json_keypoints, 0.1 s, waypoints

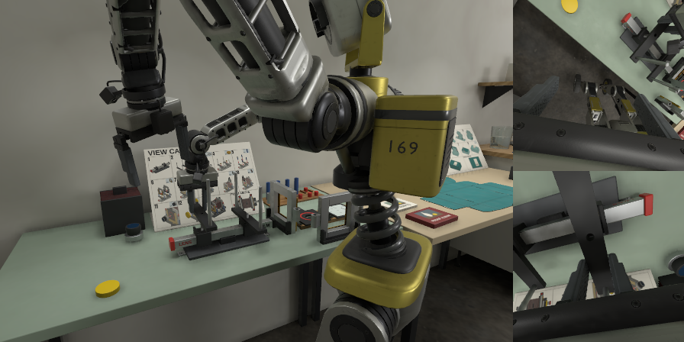R 497 36 120, 13 -7 -99, 47 88 0, 29. L 322 276 321, 13 -23 -97, -1 -97 23, 110. Base. Camera -161 613 450, 58 -78 -24, -80 -60 -1
{"right": {"points": [481.7, 44.3, 239.0, 485.1, 14.5, 120.2, 508.5, 58.1, 120.2]}, "left": {"points": [307.2, 303.1, 437.0, 321.4, 212.5, 335.9, 323.2, 339.1, 306.4]}, "base": [0.0, 0.0, 0.000]}

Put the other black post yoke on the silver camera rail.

{"right": {"points": [481.5, 45.2, 232.6, 491.7, 28.9, 113.7, 501.1, 46.6, 113.8]}, "left": {"points": [305.1, 304.1, 437.6, 320.7, 213.1, 337.1, 321.7, 339.6, 306.9]}, "base": [-0.2, 0.1, 0.000]}
